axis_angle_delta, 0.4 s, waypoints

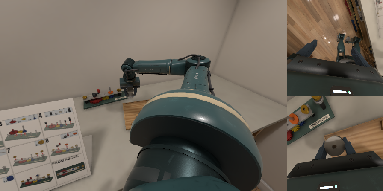R 385 -579 108, 18 -25 -95, -84 -55 -1, 49. L 306 294 339, 0 0 -100, 0 -100 0, 110. Base. Head -66 34. Camera 66 -81 490, 34 -75 -56, -91 -41 0

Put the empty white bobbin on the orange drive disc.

right position: 15.5 -1.8 4.0; rotation: 0.80 -0.42 -0.43 0.2; gripper: 3.8
left position: 0.0 0.0 0.0
base: 0.0 0.0 0.0
